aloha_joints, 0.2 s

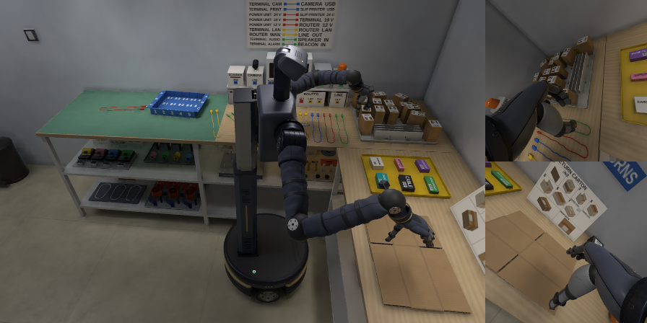R joints -8 64 45 100 72 -91 -8, 415 -576 215, 0 0 -100, 100 0 0, 96, tips 15 -12 123, 21 106 124, 4 106 125, -13 107 122, -28 104 102. L joints 79 48 -61 120 54 -114 85, 512 234 250, 0 0 -100, -87 -50 0, 36, tips 15 -20 124, 24 -69 126, 6 -72 125, -10 -40 66, -21 -39 60. Torso joints 682. Base. Camera -114 -1239 1091, -1 78 -62, 100 -1 -3
[1.384, 0.838, -1.063, 2.093, 0.946, -1.987, 1.477, 0.38, 0.015, -0.020, 0.124, 0.024, -0.069, 0.126, 0.006, -0.072, 0.125, -0.010, -0.040, 0.066, -0.021, -0.039, 0.060, -0.141, 1.119, 0.789, 1.753, 1.254, -1.580, -0.142, 1.00, 0.015, -0.012, 0.123, 0.021, 0.106, 0.124, 0.004, 0.106, 0.125, -0.013, 0.107, 0.122, -0.028, 0.104, 0.102, 0.682, 0.000, 0.000, 0.000]

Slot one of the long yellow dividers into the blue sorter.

[1.419, 0.820, -1.171, 2.027, 0.925, -1.993, 1.619, 0.21, 0.015, -0.030, 0.124, 0.024, -0.063, 0.126, 0.007, -0.064, 0.125, -0.010, -0.040, 0.067, -0.021, -0.039, 0.060, -0.140, 1.121, 0.790, 1.754, 1.255, -1.582, -0.141, 1.00, 0.015, -0.012, 0.123, 0.021, 0.106, 0.124, 0.004, 0.106, 0.125, -0.013, 0.107, 0.122, -0.028, 0.104, 0.102, 0.681, 0.000, 0.000, 0.000]
